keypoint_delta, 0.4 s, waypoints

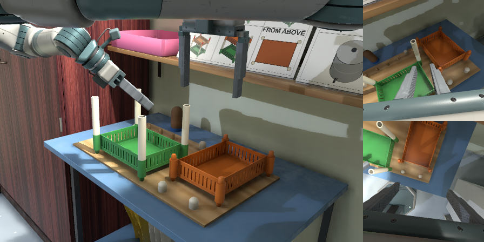R 73 181 752, 3 100 4, 81 0 -58, 128. L -90 278 926, 68 68 28, 38 1 -93, 35. Base. Camera 1275, 1 34 94, 100 -4 0

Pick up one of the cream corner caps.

R500500500500501500500500500 L581584641487516480496516483 B500500500
